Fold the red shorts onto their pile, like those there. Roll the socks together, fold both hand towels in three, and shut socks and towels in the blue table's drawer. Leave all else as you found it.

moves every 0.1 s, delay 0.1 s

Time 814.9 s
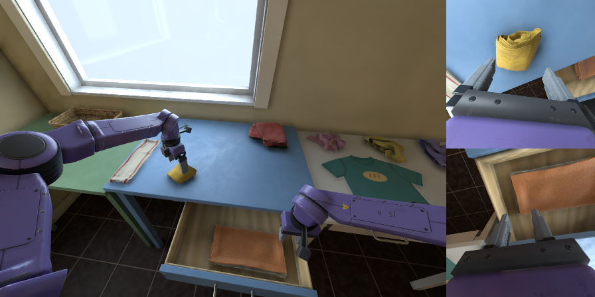C541 R550649301500600500401500514042e618567260 L447637370501600500569500428092e403559302 E509541

L492514503500502501500
L491518503500502501500
L491521503500502501500
L494522502500502500500
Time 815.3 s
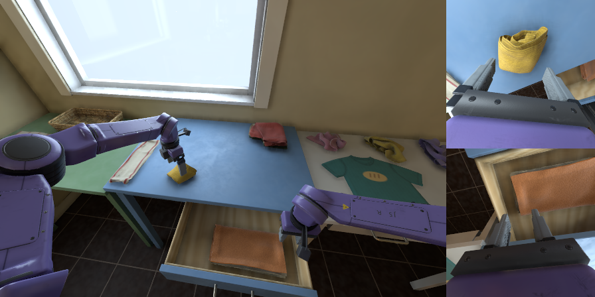C541 R550649301500600500401500514042e618567260 L444642371500600500568500426092e403562302 E509541

L496523501
L498524500
L499524500
L500523500
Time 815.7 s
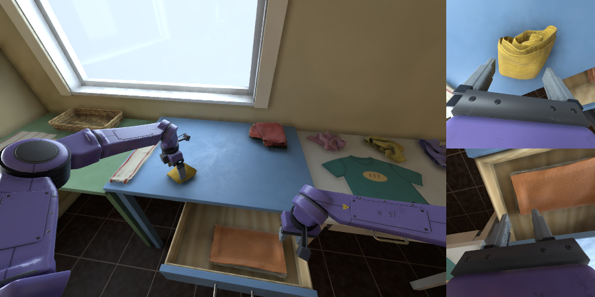C541 R550649301500600500401500514042e618567260 L443648372500600500567500426092e404564303 E509541

L500521500
L500518500
L500514500
hold
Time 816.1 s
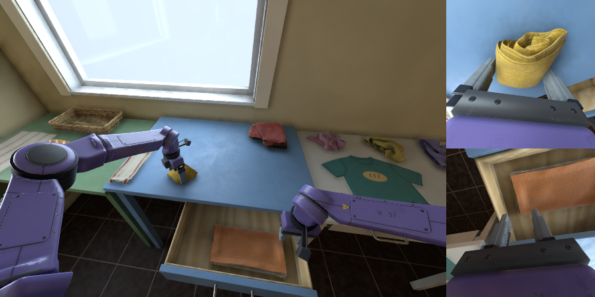C541 R550649301500600500401500514042e618567260 L443655372500600500567500426092e404568304 E509541

hold
hold
L500501500
hold
L500501500
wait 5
L501501501500500500496
